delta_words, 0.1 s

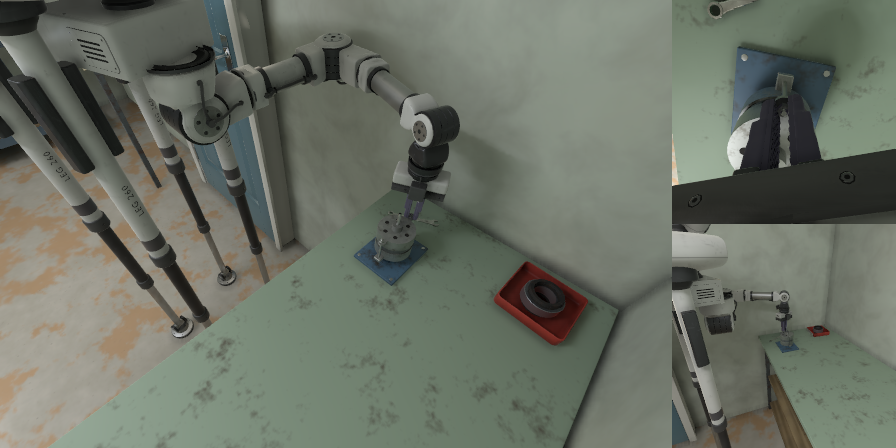R 183 517 511, 0 100 2, 94 0 -35, 9. Base. Camera 624, 1 74 68, 100 -1 0

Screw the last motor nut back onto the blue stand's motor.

R away 1 cw 28 close 3 B500500500
